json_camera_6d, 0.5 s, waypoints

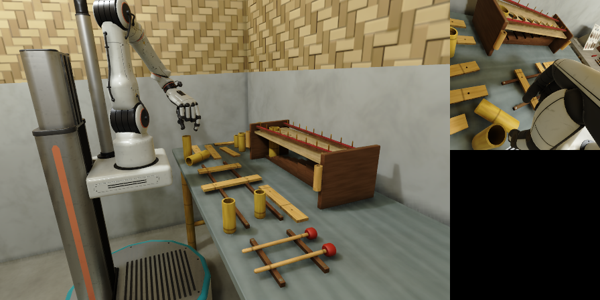R -179 -117 1280, 5 96 28, 83 12 -54, 39, tips 21 25 176, 22 108 178, 9 62 105, -14 57 93, -31 55 85. Base. Camera 434, -4 -96 -29
{"arm": {"position": [-0.179, -0.117, 1.280], "rotation": [0.553, -0.264, 0.790, 0.831, 0.116, -0.544], "gripper": 0.039, "thumb": [0.021, 0.025, 0.176], "index": [0.022, 0.108, 0.178], "middle": [0.009, 0.062, 0.105], "ring": [-0.014, 0.057, 0.093], "little": [-0.031, 0.055, 0.085]}, "base": [0.000, 0.000, 0.000]}

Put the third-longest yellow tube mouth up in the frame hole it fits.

{"arm": {"position": [-0.202, -0.109, 1.317], "rotation": [0.448, -0.275, 0.851, 0.893, 0.090, -0.441], "gripper": 0.039, "thumb": [0.021, 0.025, 0.176], "index": [0.022, 0.108, 0.178], "middle": [0.009, 0.062, 0.105], "ring": [-0.014, 0.057, 0.093], "little": [-0.030, 0.055, 0.085]}, "base": [0.000, 0.000, 0.000]}
